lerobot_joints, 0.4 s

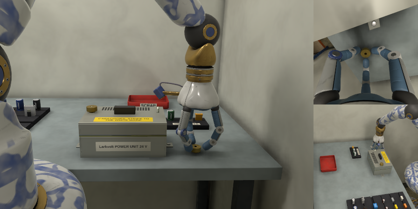R joints -3 38 -41 110 34 46 -28, 438 -218 23, -1 0 -100, 87 -49 0, 31, tips 0 -24 146, 19 13 147, -20 13 146. Torso joints 468. Base. Camera -151 -278 274, 93 25 -26, 26 -97 2
{"j1.pos": -2.5, "j2.pos": 37.6, "j3.pos": -41.4, "j4.pos": 109.8, "j5.pos": 34.0, "j6.pos": 45.8, "j7.pos": -28.2, "grip.pos": 22, "thumb_x.pos": 0.0, "thumb_y.pos": -23.6, "thumb_z.pos": 146.3, "index_x.pos": 19.4, "index_y.pos": 13.2, "index_z.pos": 146.9, "middle_x.pos": -20.4, "middle_y.pos": 12.8, "middle_z.pos": 146.2, "t1.pos": 468.1, "forward.pos": 0.0, "left.pos": 0.0, "turn_left.pos": 0.0}

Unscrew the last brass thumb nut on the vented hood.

{"j1.pos": -15.9, "j2.pos": 31.5, "j3.pos": -54.6, "j4.pos": 110.3, "j5.pos": 31.3, "j6.pos": 54.7, "j7.pos": 5.4, "grip.pos": 23, "thumb_x.pos": 0.0, "thumb_y.pos": -24.6, "thumb_z.pos": 146.3, "index_x.pos": 20.5, "index_y.pos": 12.3, "index_z.pos": 146.8, "middle_x.pos": -21.4, "middle_y.pos": 12.8, "middle_z.pos": 146.2, "t1.pos": 468.1, "forward.pos": -0.1, "left.pos": 0.0, "turn_left.pos": 0.0}
